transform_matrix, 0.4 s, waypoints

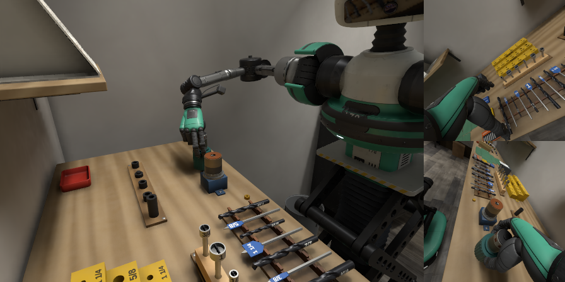R 411 -305 931, -11 6 -99, 49 87 0, 53, tips 14 13 125, 24 80 126, 6 81 126, -10 43 56, -22 42 51. L 392 324 1103, 0 0 -100, -100 0 0, 96, tips 15 12 123, 21 -106 124, 4 -106 125, -13 -107 122, -28 -104 102. Base. Camera 699 366 1247, -41 -84 -37, -89 45 -2
right matrix: -0.866 0.489 -0.108 0.411 0.485 0.872 0.064 -0.305 0.125 0.003 -0.992 0.931; gripper: 0.053; thumb: 0.014 0.013 0.125; index: 0.024 0.080 0.126; middle: 0.006 0.081 0.126; ring: -0.010 0.043 0.056; little: -0.022 0.042 0.051
left matrix: 0.000 -1.000 0.000 0.392 -1.000 0.000 0.000 0.324 0.000 0.000 -1.000 1.103; gripper: 0.096; thumb: 0.015 0.012 0.123; index: 0.021 -0.106 0.124; middle: 0.004 -0.106 0.125; ring: -0.013 -0.107 0.122; little: -0.028 -0.104 0.102
base: 0.000 0.000 0.000

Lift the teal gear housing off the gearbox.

right matrix: -0.867 0.486 -0.105 0.411 0.482 0.874 0.063 -0.305 0.122 0.004 -0.993 0.923; gripper: 0.038; thumb: 0.016 0.038 0.120; index: 0.023 0.066 0.124; middle: 0.006 0.068 0.123
left matrix: 0.000 -1.000 0.000 0.391 -1.000 0.000 0.000 0.324 0.000 0.000 -1.000 1.103
base: 0.000 0.000 -0.001
